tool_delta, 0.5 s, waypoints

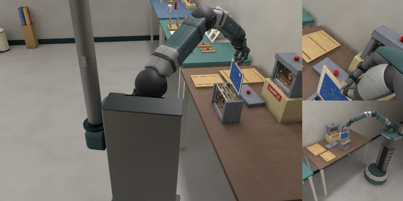R 490 633 1396, -15 95 29, 92 3 39, 0, tips 18 39 125, 19 53 123, 3 48 119. Base. Camera 974, 0 54 84, 100 0 0

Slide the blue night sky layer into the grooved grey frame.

R496503519503494494500t501520492i500488494m502493495 B500500500
